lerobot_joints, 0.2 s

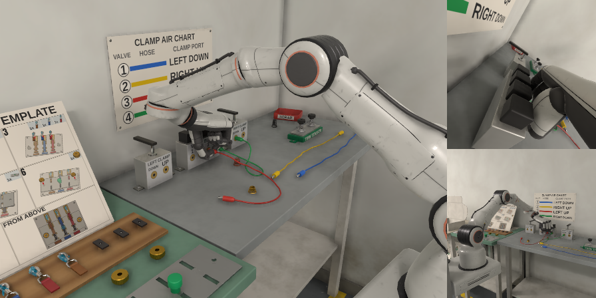R joints -11 49 65 -83 97 86, 771 -67 29, 5 -27 -96, 5 -96 27, 0, tips 18 53 153, 26 78 157, 9 64 89, -14 61 80, -31 60 72. Torso joints 430. Base. Camera -45 627 479, 69 -62 -38, -67 -74 0
{"j1.pos": -10.9, "j2.pos": 49.1, "j3.pos": 64.8, "j4.pos": -82.9, "j5.pos": 96.5, "j6.pos": 86.0, "grip.pos": 0, "thumb_x.pos": 17.7, "thumb_y.pos": 53.5, "thumb_z.pos": 152.9, "index_x.pos": 26.0, "index_y.pos": 78.4, "index_z.pos": 156.5, "middle_x.pos": 9.3, "middle_y.pos": 64.5, "middle_z.pos": 88.9, "ring_x.pos": -14.2, "ring_y.pos": 61.2, "ring_z.pos": 79.5, "little_x.pos": -31.4, "little_y.pos": 59.7, "little_z.pos": 71.8, "t1.pos": 429.7, "forward.pos": 0.0, "left.pos": 0.0, "turn_left.pos": 0.0}

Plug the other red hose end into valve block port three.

{"j1.pos": -11.1, "j2.pos": 51.1, "j3.pos": 61.1, "j4.pos": -83.4, "j5.pos": 98.1, "j6.pos": 83.5, "grip.pos": 0, "thumb_x.pos": 28.3, "thumb_y.pos": 78.9, "thumb_z.pos": 137.9, "index_x.pos": 31.7, "index_y.pos": 52.0, "index_z.pos": 139.0, "middle_x.pos": 9.3, "middle_y.pos": 64.5, "middle_z.pos": 88.9, "ring_x.pos": -14.5, "ring_y.pos": 60.8, "ring_z.pos": 79.7, "little_x.pos": -30.6, "little_y.pos": 59.2, "little_z.pos": 72.0, "t1.pos": 429.5, "forward.pos": 0.1, "left.pos": 0.0, "turn_left.pos": 0.0}
